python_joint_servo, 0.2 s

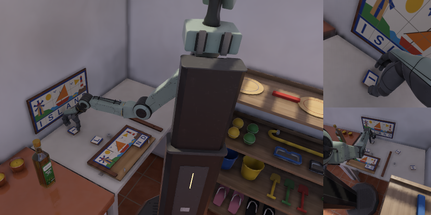R joints -73 32 57 -10 -53 18, 298 678 50, 0 0 -100, 52 85 0, 67, tips 20 13 149, 31 99 150, 8 99 150, -14 48 79. Torso joints 715. Base. Camera -954 224 1145, 81 -6 -59, -1 -100 8
arm.servo_j([-1.274, 0.559, 0.989, -0.183, -0.924, 0.316])
arm.gripper.move(0.067)
arm.move_thumb(0.020, 0.013, 0.149)
arm.move_index(0.031, 0.099, 0.150)
arm.move_middle(0.008, 0.099, 0.150)
arm.move_ring(-0.014, 0.048, 0.079)
torso.move(0.715)
base.move(0.000, 0.000, 0.000)

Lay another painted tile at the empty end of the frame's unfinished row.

arm.servo_j([-1.275, 0.569, 0.937, -0.197, -0.888, 0.327])
arm.move_index(0.031, 0.098, 0.150)
